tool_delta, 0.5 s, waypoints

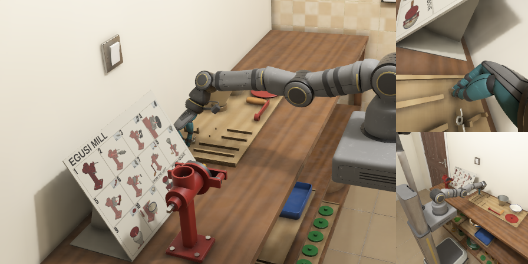R -108 876 1554, 5 100 -4, -94 3 -35, 0, tips 12 32 105, 17 43 106, 3 47 105. Base. Camera 909, -4 47 88, 100 8 0

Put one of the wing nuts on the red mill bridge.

R504506501501501501499t500501500i500499500m500498499 B500500500
